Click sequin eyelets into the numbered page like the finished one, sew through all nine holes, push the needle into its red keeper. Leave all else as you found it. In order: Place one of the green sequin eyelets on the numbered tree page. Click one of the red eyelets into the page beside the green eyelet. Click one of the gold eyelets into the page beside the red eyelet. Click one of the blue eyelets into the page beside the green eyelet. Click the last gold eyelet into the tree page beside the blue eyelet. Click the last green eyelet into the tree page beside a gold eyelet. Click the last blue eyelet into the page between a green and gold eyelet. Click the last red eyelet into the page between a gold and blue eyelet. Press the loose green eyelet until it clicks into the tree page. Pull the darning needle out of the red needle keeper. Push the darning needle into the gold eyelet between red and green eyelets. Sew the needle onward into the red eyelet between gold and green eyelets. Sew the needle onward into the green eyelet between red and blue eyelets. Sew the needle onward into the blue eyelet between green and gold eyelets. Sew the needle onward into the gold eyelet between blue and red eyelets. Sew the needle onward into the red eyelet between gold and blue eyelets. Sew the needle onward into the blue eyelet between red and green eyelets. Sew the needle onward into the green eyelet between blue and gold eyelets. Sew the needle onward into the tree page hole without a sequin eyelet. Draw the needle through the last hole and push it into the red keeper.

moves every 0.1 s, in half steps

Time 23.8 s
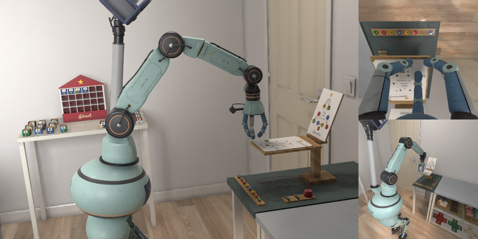C514 R565620673501600500534500594028t500478646i519511647m481511647e486519672

R413528477
R427554478
R456578484
R482594490
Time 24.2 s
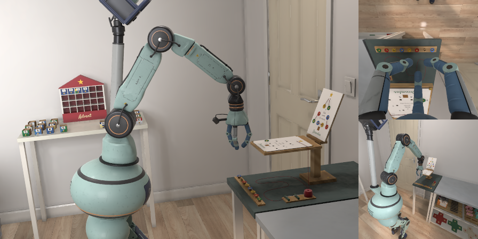C514 R550631668501600500534500594028t500478646i519511647m481511647e480515671

R497602495
R504604498
R517596501
R527584502
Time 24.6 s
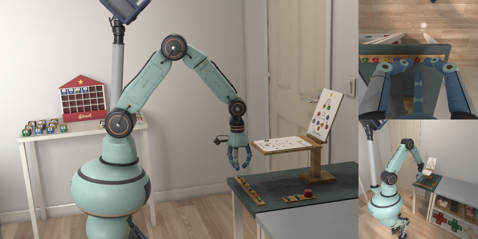C514 R551653668500600500534500594028t500478646i519511647m481511647e493525670

R526566503
R519548503
R507532501
R503524500
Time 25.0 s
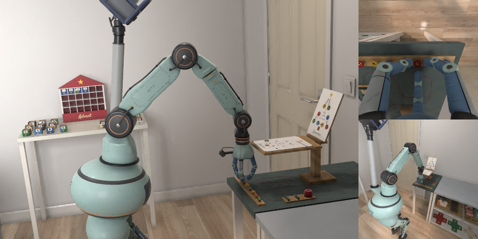C514 R555665668500600500534500594028t500478646i519511647m481511647e501533670

R500514500
hold
hold
hold
hold
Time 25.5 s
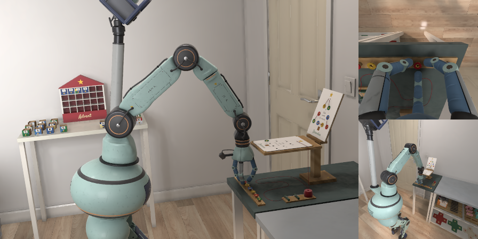C514 R555666668500600500534500594028t500478646i519511647m481511647e502534670

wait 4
R503500500
R506500499t500505500i496497500m505498500
hold
Ri496497500m505497500
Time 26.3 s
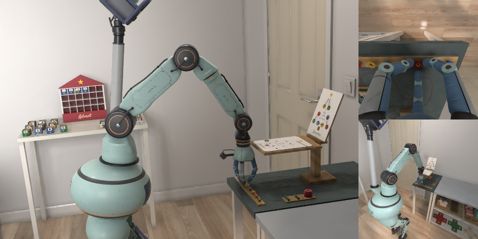C514 R556666668500600500534500594022t500482646i516509647m484510647e502534670

Rt500505500i495497500m505497500
Ri495498500m505497500
Rt500504500i495498500m505497500
Rt500505500i495497500m505497500
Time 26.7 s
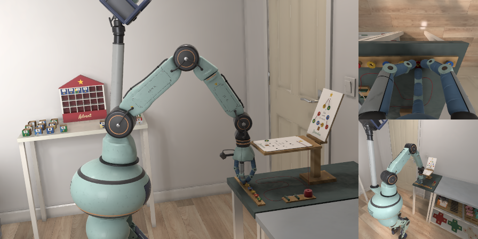C514 R556666668500600500534500594011t500486647i512507647m489507647e502534670

Rt500505500i499499499m501499499
R500500500t500502499i496498498m504497498
Rt500504497i492496495m508495495
Rt500506496i490494495m510494495
